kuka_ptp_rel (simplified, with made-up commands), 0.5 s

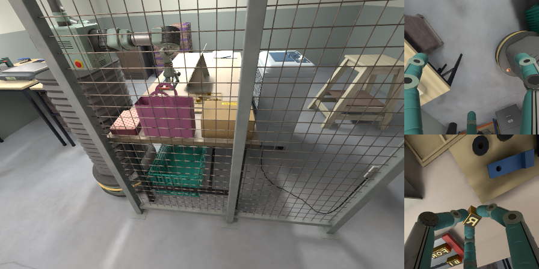R joints 60 99 -90 131 -128 77 71, 236 -462 72, -1 0 -100, -55 84 0, 19, tips 0 -15 143, 18 7 145, -18 6 145. L joints 91 -15 75 97 -45 -132 56, 468 414 270, 0 0 -100, 0 -100 0, 142, tips 0 82 147, 71 -41 147, -71 -41 147. Torso joints 355. Base. Camera -906 -906 579, 76 16 -63, 17 -98 -5

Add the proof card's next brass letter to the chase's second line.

R: PTP_REL {A1 8.15, A2 -22.17, A3 0.21, A4 -7.65, A5 -4.03, A6 13.26, A7 -27.36}
R: GRIP(5.0)
L: PTP_REL {A1 -0.15, A2 -0.02, A3 -0.02, A4 0.29, A5 0.11, A6 0.02, A7 -0.25}
SET_torso({t1 1.4})
